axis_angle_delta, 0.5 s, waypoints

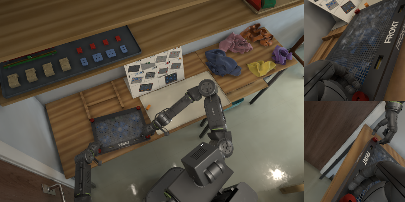R 426 -51 55, 0 0 -100, 43 90 0, 35, tips 13 16 104, 20 63 105, 5 63 106, -8 34 56, -18 33 50. L 562 227 54, -1 0 -100, -54 84 0, 35, tips 13 -16 104, 20 -63 105, 5 -63 105, -8 -34 55, -18 -33 50. Base. Camera 126 281 1362, 31 -35 -88, -70 -71 4

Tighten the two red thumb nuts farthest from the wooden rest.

right position: -0.1 0.0 -0.4; rotation: -0.04 0.08 -1.00 1.0; gripper: 2.5; thumb: 0.0 0.5 0.0; index: 0.0 -0.5 0.0; middle: 0.0 -0.6 0.0; ring: 0.0 0.0 0.0; little: 0.0 0.0 0.0
left position: 0.1 -0.1 -0.3; rotation: -0.22 -0.50 -0.84 1.2; gripper: 2.4; thumb: 0.0 -0.5 0.0; index: 0.0 0.9 0.1; middle: 0.0 0.5 0.0; little: 0.0 0.0 0.0
